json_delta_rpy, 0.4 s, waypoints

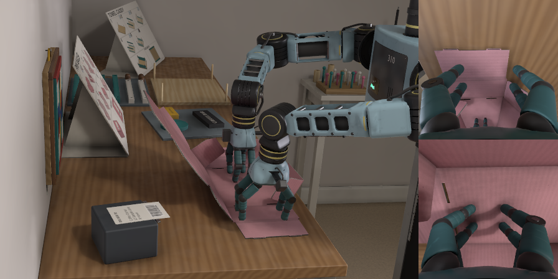R 466 -45 18, 0 0 -100, -6 100 0, 40, tips 18 -29 131, 19 28 131, -19 27 131, -19 -28 131. L 475 241 50, 5 -13 -99, 100 6 4, 81, tips 18 49 131, 19 -48 131, -19 -48 131, -19 48 131. Base. Camera 814 1454 661, -16 -93 -34, -99 15 6

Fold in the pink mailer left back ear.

{"right": {"position": {"x": -0.1, "y": -0.5, "z": -5.4}, "rotation": {"roll": -0.1, "pitch": 0.4, "yaw": 0.2}, "grip": 0.38, "thumb": {"thumb_x": -0.1, "thumb_y": -0.5, "thumb_z": 0.8}, "index": {"index_x": 0.0, "index_y": 1.0, "index_z": 0.8}, "middle": {"middle_x": 0.0, "middle_y": 4.1, "middle_z": 0.1}, "ring": {"ring_x": 0.0, "ring_y": -1.4, "ring_z": 0.0}}, "left": {"position": {"x": 50.7, "y": -18.0, "z": -23.2}, "rotation": {"roll": -2.5, "pitch": 3.3, "yaw": -0.1}, "thumb": {"thumb_x": 0.0, "thumb_y": 0.2, "thumb_z": 0.0}, "index": {"index_x": 0.0, "index_y": -0.4, "index_z": 0.0}, "middle": {"middle_x": 0.0, "middle_y": -0.4, "middle_z": 0.0}, "ring": {"ring_x": 0.0, "ring_y": 0.4, "ring_z": 0.0}}, "base": {"forward": -0.1, "left": 0.1, "turn_left": 0.0}}
